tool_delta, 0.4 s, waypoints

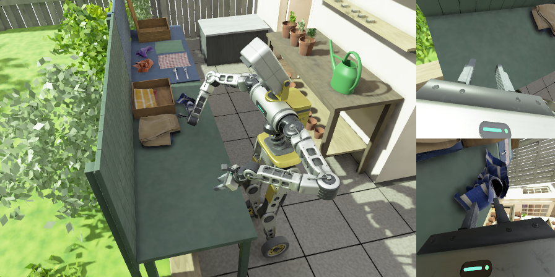R -145 1233 1666, -8 38 92, -3 -93 38, 34. L 17 1056 875, -65 71 27, 32 -6 95, 45. Base. Camera 2112, -2 66 75, 100 3 0

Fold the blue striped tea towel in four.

R501516546500500500500 B500500500
